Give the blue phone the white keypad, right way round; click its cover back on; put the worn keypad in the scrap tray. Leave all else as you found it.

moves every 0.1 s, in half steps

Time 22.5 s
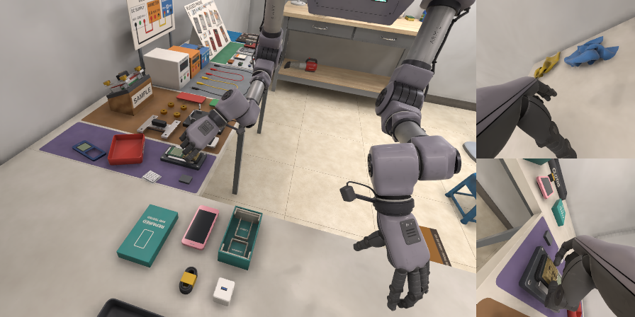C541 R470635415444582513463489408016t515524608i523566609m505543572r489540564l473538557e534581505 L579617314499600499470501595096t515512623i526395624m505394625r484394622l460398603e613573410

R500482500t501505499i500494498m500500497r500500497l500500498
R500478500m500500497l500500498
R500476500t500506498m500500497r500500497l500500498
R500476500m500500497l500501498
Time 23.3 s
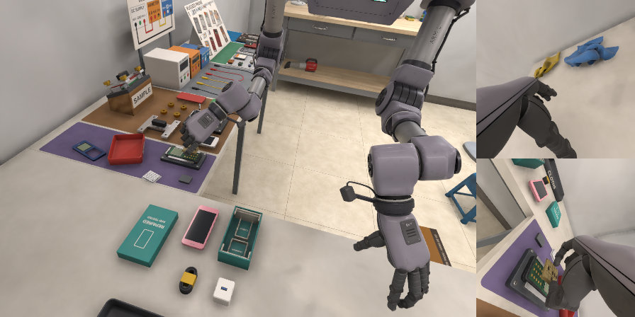C541 R470628415444582513463489408016t515524609i523566610m505544564r488541557l473539552e535581505 L578617314499600499470501595096t515512623i526395624m505394625r484394622l460398603e613573410

R498500500
R486500502t502505498m500501499r500501499l500501499
R468500502
R441500505
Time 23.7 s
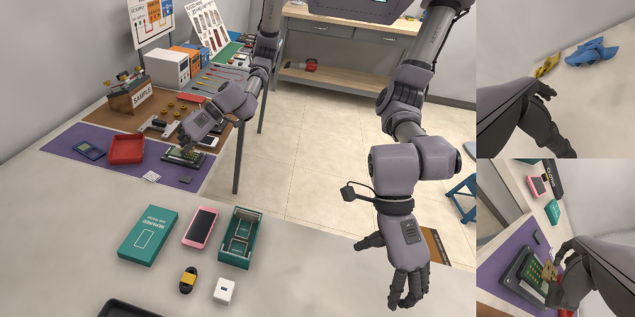C541 R465628415444582513463489408017t516524609i523566610m505545563r488542556l472540551e531581506 L579617314499600499470501595096t515512623i526395624m505394625r484394622l460398603e613573410

R419500506498500498500
R400500510
R394498509499500496500t501506498i500493497r500501500
R394500509499500496500t501508497i500492496
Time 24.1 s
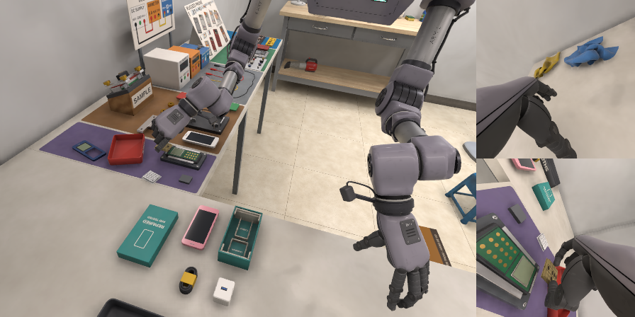C541 R445628417446583512463489408017t516524609i523566610m505545562r488543556l472540551e510578509 L578617314499600499470501595096t515512623i526395624m505394625r484394622l460398603e613573410

R394500507499500496500t501509497i499490496
R396500509t501510496i499489495
R400498508498500498500t501512496i499488495
R414500508t502513495i499487493
